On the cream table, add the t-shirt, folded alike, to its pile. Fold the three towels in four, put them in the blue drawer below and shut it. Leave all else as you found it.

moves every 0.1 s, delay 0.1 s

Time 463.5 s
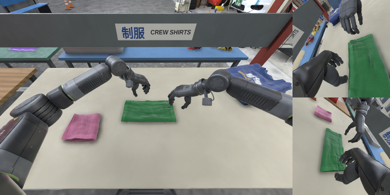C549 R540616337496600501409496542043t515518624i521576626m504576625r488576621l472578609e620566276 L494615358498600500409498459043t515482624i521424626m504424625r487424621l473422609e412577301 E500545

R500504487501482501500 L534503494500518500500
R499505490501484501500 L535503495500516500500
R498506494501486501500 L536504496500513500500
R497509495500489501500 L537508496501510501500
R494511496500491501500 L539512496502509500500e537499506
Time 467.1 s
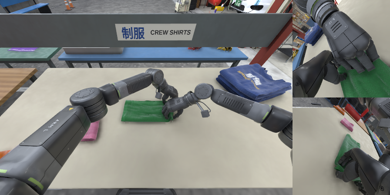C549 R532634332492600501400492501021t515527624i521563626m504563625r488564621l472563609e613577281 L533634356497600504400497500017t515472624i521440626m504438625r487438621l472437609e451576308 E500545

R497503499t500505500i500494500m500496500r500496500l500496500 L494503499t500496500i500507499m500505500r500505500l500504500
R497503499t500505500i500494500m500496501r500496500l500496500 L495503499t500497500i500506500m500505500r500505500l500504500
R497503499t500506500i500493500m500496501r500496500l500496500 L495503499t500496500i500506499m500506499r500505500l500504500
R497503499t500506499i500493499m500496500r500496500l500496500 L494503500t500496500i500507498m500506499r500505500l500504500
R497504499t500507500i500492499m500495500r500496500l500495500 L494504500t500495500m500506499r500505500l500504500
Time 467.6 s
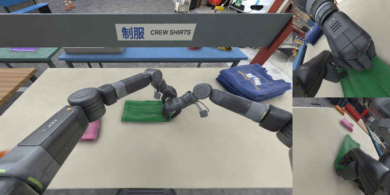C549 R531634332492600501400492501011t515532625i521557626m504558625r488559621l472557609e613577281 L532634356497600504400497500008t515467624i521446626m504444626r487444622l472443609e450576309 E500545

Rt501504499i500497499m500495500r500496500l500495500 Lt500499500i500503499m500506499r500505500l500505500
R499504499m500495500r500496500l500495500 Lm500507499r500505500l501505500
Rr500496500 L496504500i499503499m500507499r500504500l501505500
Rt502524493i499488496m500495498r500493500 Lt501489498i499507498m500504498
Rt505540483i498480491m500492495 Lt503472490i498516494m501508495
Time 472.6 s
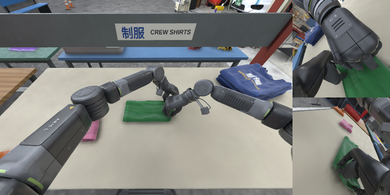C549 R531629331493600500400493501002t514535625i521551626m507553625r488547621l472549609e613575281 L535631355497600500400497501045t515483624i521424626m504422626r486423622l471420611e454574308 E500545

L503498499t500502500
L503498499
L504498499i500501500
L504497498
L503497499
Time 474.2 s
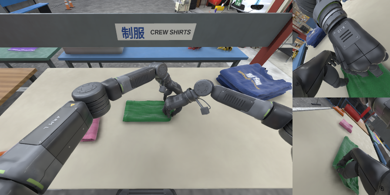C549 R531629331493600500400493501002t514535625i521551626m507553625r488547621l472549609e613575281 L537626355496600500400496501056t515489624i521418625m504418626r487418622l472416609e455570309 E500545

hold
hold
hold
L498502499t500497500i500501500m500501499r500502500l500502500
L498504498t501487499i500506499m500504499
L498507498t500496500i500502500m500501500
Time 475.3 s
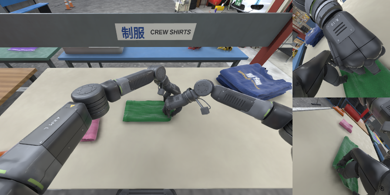C549 R531629331493600500400493501002t514535625i521551626m507553625r488547621l472549609e613575281 L536632355497600500400497501048t515484625i521422626m504421626r487419622l472418609e454573308 E500545

L500508499
L499506499
hold
hold
Lt501500500m499500500
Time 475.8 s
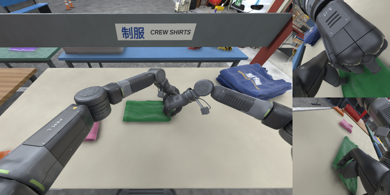C549 R531629332493600500400493501002t514535625i521551626m507553625r488547621l472549609e613575282 L536634355497600500400497500050t514486624i521421626m504421626r487419622l472418609e456574308 E500545

Lm499500499
hold
L498503498t500495500i500506500m500505500r500505500l500506500
L497503498
L495503499i500506499r500505500l500506500
L495503499t501496500i500507499m500505500r500506500l500506500
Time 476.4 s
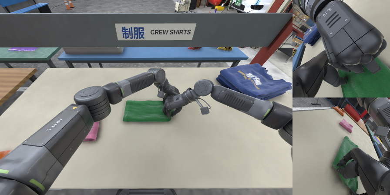C549 R531629332493600500400493501002t515536625i521551626m507554625r488547621l472549609e613575282 L535634355497600500400497501042t515483624i521427626m504426625r487424622l472424609e455574308 E500545

R499499500 L495503499t500496500i500506500m500505500r500506500l500506500
L494503499t500496500m500505500r500506500l500506500
R498499499 L494503499t500496500i500504500m500505500r500506500l500505500
L494503498t500497501i500506500m500505500r500506500l500505500
L495503498t500497501i500506500m500505500r500506500l500505500
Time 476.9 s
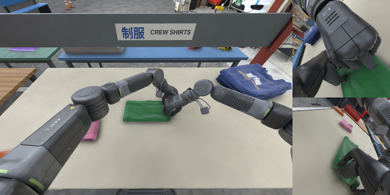C549 R531629332493600500400493501002t515536625i521551626m507554625r488547621l472549609e613575282 L534634355497600500400497501030t515477624i521434625m504432625r487433622l472432609e453575308 E500545

L495503499t501497501i500505500m500505500r500506500l500505500
R499500499 L494503499t501496500i500506500m500505500r500506500l500505500
L494503499t501495500i500506500m500505500r500506500l500505500
L494504499t500496500i500506500m500506500r500506500l500505500
R498499500 L494503498t500496500i500507499m500506499r500506499l501505500
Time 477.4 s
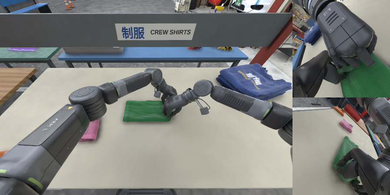C549 R530630332493600500400493501002t515536625i521551626m507554625r488547621l472549609e613575282 L532634355497600500400497501014t515470624i521442626m504440626r487443622l472440609e451575309 E500545

L494503498t500496500i500508499m500506499r500506499l501505500
L494504499t500496500i500508499m500506499r500506500l500505500
L494504499m500506500r500505500l500505500
L493504499t500501500i499503498m500506499r500505500l500505500
L493504499i499502499m501507499l500505500
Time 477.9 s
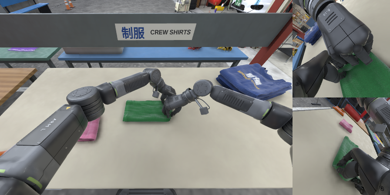C549 R530630332493600500400493501002t515536625i521552626m507554625r488547621l472549609e613575282 L530634355498600501400498501008t515469625i521447627m503446627r487451622l472448609e449575309 E500545

Lm501508499
Lt501488498i500508498m501504498
R499499499 Lt503471490i499517493m501507495
Lt506456479i497525487m501511492
Lt507454475i498528485m501514492
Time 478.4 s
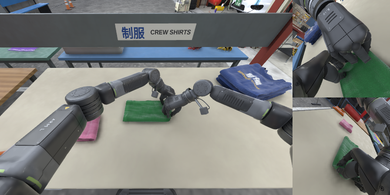C549 R530630332493600500400493501002t515536625i521552626m507554625r488547621l472549609e613575282 L529634355497600500400497501005t514468624i519448626m505448626r487453622l472451609e448575309 E500545

hold
Li497529485
Lt507455475m503514493
Lt507454475m504514493
hold
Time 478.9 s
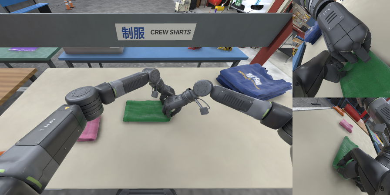C549 R530630332493600500400493501002t515536625i521552626m507554625r488547621l472549609e613575282 L529634355497600500400497501003t515467624i521449626m504449626r487453622l472451609e448575309 E500545

Lm501515492
hold
hold
Lt506454474
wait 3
R498498499 L498500498
R497496499500500499500 L496496498500500499500
R495494499500500498500 L494490498500500498500e490494502
R493492499500500497500 L492485499500500498500
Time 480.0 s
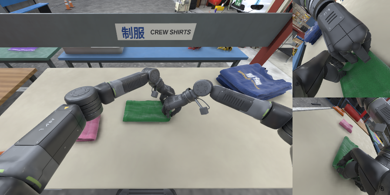C549 R530629331494600500400494501002t515536625i521552626m507554625r488547621l472549609e612574282 L529633355498600500400498501003t515467624i521449626m504449626r487453622l472451609e446574309 E500545

R491491499500500496500 L491482499500500497500
R491491499500500496500 L490484498500500496500
R491490499500500496500 L488485499500500496500
R489490499500500496500e493491510 L487486500500500496500
R490491499500500496500 L489488499500500496500
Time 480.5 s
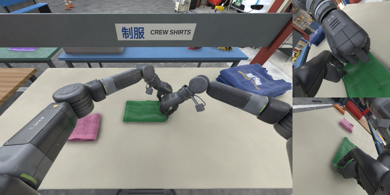C549 R526625331500600500400500501002t515536625i521551626m507554625r488547621l472549609e609571287 L524626355504600501400504501003t515467624i521448626m504449626r487453622l472451609e437572309 E500545

R492493499 L491491499
L495495499499500499500
Lm502516491
L499499499
R499499499
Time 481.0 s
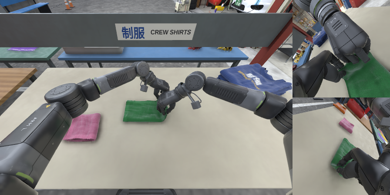C549 R524623331503600500400503501002t515536625i521551626m507554625r488547621l472549609e608570288 L522623355507600500400507500003t515466624i521448626m503449626r487453622l472451609e435572309 E500545

R499499499500500499500
hold
hold
R495495499 L496496499501500499500
R491490499501500498500 L492492499501500498500
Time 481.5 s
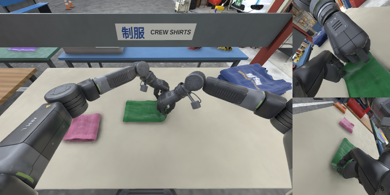C549 R524623331504600500400504501002t515536625i521551626m507554625r488547621l472549609e608570289 L521623355507600500400507500003t515466624i521448626m503449626r487453622l472451609e435572309 E500545

R485485499501500497500 L487488499500500496500
R481484499500500496500 L483487499500500495500
R479484499500500496500 L481487499500500495500
R478487499500500496500 L481489499500500495500
R477489499500500495500 L480491499499500494500
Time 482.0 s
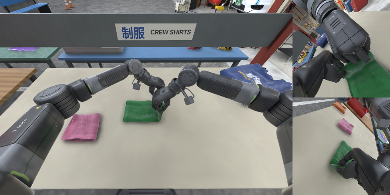C549 R516616332509600500400509501002t515536625i521551626m507553625r488547621l472549609e601565295 L515617355514599501401514500003t515466624i521448626m503449627r487453622l472451609e425573307 E500545

R476491499500499495500 L479493499499500494500e479504493
R475493499500499494500e474489517 L478494499500500493500e479504492
R474495499500500494500 L477495499500500493500
R474495499500500495500 L477497499500500493500
R475499499500500495500 L478499499500500494500
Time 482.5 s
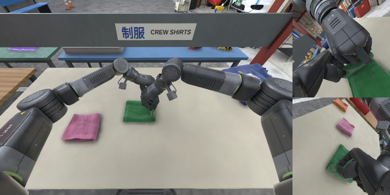C549 R505613332518598500402518500002t515536625i521551626m507553625r488547621l472549609e590562302 L505615355524597500403524500003t515466624i522447626m503448627r487453622l472451609e416575304 E500545

R476502500501500495500 L479502500500500494500
R476505500501500495500 L479504500500500494500
R476508499500500495500 L479508499500500494500
R476510499500500494500 L479510499500500494500
R478511499500500494500 L480510499500500494500
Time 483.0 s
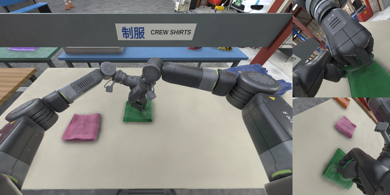C549 R491615332528596500404528500002t514536625i521551626m507553625r488547621l472549609e572561309 L493617355536593500407536500003t515465624i522447626m503448627r487453622l472451609e407582297 E500545

R479512499501500495500 L481510500500500494500
R480514499501500495500 L482511499500500494500
R481514500500500495500e470501502 L483512499500500495500e494509492
R482515500500500495500 L483514500500500495500e496508493
R483515500501500495500 L485514500500500495500
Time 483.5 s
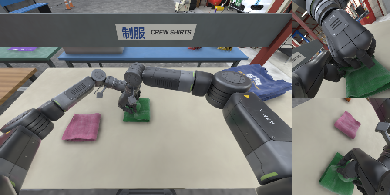C549 R481622332538593500407538500001t514536625i521551626m507553625r488547621l472549609e557562310 L484623356545589500411545500002t515465624i522446627m503448627r487453622l472451609e403587292 E500545

R486514499500500496500 L488512499500500496500
R490510499500500497500 L492508499500500497500
R496505499 L497504499
hold
hold
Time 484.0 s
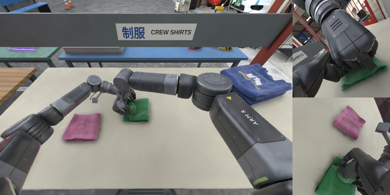C549 R476628332543590500410543501001t514536625i521551626m507553625r488547621l472549609e550564310 L479628356550587500413550500002t516464624i522446627m503448627r487453621l472451609e403590290 E500545

L501499499
hold
hold
hold
R502499499 L502499499
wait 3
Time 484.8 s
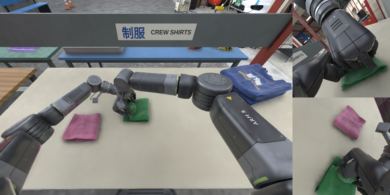C549 R476628332542591500409542501001t514536625i521551626m507553625r488547621l472549609e550564310 L479628356550587500413550500002t516464624i522446627m503448627r487453622l472451609e403590290 E500545

R500500499 L500500499
R499501498 L499501499
R499502498 L499502499
R500502498 L499502499
hold
L500500499
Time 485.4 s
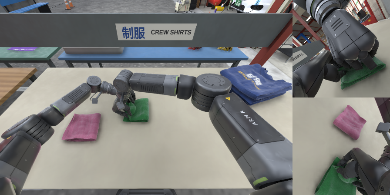C549 R475629332543591500409543501001t514536625i521551626m507553625r488547621l472549609e549564310 L479629356550587500413550500002t516465624i522446627m503448627r487453622l472451609e403591290 E500545

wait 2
R500499499t506541477i497477488m498490494r499502501l499502501 Lt505461479i497527487m502513492r500497501l500497501
R500499499500500501500t503520491i499495497m498502498r499513502l498511502 L500499499500500501500t502481492i499509496m501499497r500491501l498487502
R499499499t501493499i500517500m498517500r499524502l499521501 L500499499500500502500t500507500i500487500m502484499r499477501l499476501
R499499499500500502500t501481500i499522500m499521501r499524501l500523500 L500499499500500503500t500518501i500480499m503479499r500477500l501474499
R499499499t501477501i499521499m500520501r501513499l501515499 L499499499500500503500t499521501i499479498m502480499r501481499l502483498
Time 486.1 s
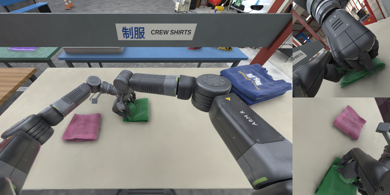C549 R475629332542591500409542501011t514536623i521560626m504563625r486564623l471564611e549565310 L478630356548588500412548500012t515466623i522440627m503438626r486438623l470434611e403590290 E500545

R499499499500500502500t500484501i500514499m500509500r501508498l501509499 L498498499500500503500m501488499r501490499l502492499
R498499499t500495500i500505499m500502500l501505499 L498498499501500503500t500505500i500495499m501496500
R498499499500500502500 L498499499501500504500i500501500l500499500
R497500499500500502500i500499500 L498499499500500504500t500499500m500501500
R497500499500500502500t500501500 L497499499500500503500
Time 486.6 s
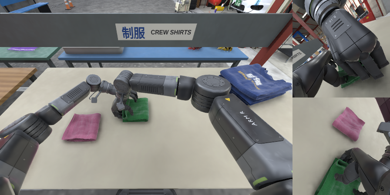C549 R473629332539592500408539500045t515517624i521577625m504576625r487576622l472578609e550566310 L477630356543590500410543500044t515483624i521424625m504424625r487424622l473422609e402588290 E500545

R497500499500500502500 L497499499500500503500
R496499499501500502500 L496499499500500503500
R496499499501500502500 L496499499500500503500
R495500499500500502500 L496500499500500503500
R496500499 L497500499500500503500
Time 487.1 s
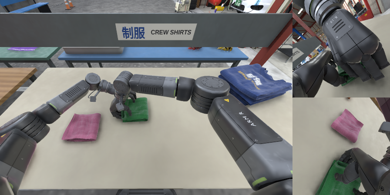C549 R471630332536593500407536501043t515518624i521576625m504576626r487576622l472578609e549567309 L474630356538592500408538500043t515482624i521424625m504424625r487424622l472422609e401587290 E500545

R497500499500500501500 L497499499
L499499499500500501500
L500499499
hold
hold
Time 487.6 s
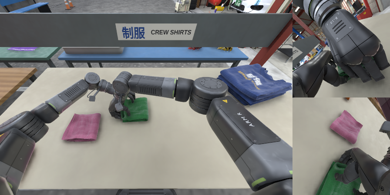C549 R469630332535594500406535501043t515518624i521576625m504576626r487576622l472578609e548567309 L473630356536593500407536500043t515482624i521424625m504424625r487424622l472422609e400587290 E500545

R498498499 L497499499500500501500
R495498499500500501500 L493498499
R491498499500500502500 L489498499500500502500
R490498499500500502500 L486498499500500503500
R489497499500500503500 L485498499500500504500e493491499
R489496499500500504500 L485497499500500505500
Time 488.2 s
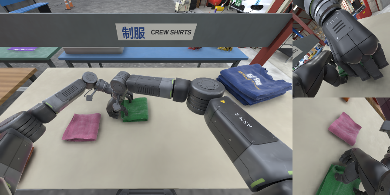C549 R466630332533594500406533501043t515518624i521576625m504576626r487576622l472578609e546567309 L468630356534594500406534500043t515482624i521424625m504424625r487424622l472422609e398585290 E500545

R490494499501500504500 L485494499500500505500
R491492499501500505500 L486491499500500505500
R493489499500500505500 L487489499500500505500
R496488499500500505500 L491488499500500505500
R498486499500500505500 L493487499500500505500
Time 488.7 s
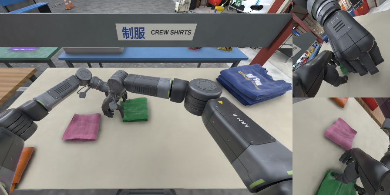C549 R460627332525597500403525501043t515518624i521576625m504576626r487576622l472578609e545568309 L460627356525597500403525500043t515482624i521424625m504424625r487424622l472422609e394580289 E500545

R500485499500500505500e507494502 L494485500500500505500
R500483499500500505500 L495483500500500505500
R501483499500500505500 L497481500500500505500
R501484499500500504500 L499484500500500504500
R501487499500500503500 L500487500500500503500
